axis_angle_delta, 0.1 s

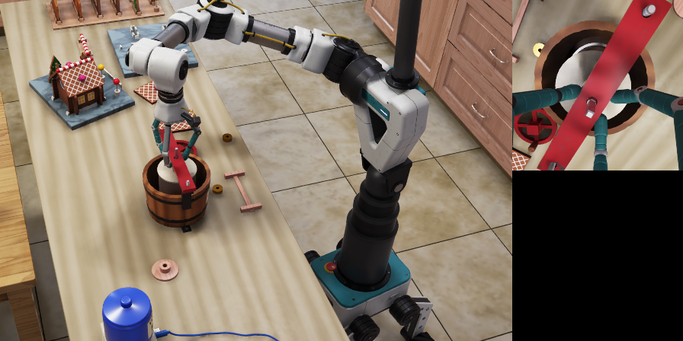R 615 -156 177, -2 -1 -100, 98 -18 -2, 33, tips 0 -27 200, 16 14 197, -15 14 198. Base. Camera 1202 1118 1435, -41 -61 -68, -86 50 6

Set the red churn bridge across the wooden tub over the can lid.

position: -0.1 0.1 -0.1; gripper: 1.9; thumb: 0.0 0.7 -0.2; index: -0.3 -0.4 -0.2; middle: 0.2 -0.4 -0.2
base: 0.0 0.0 0.0
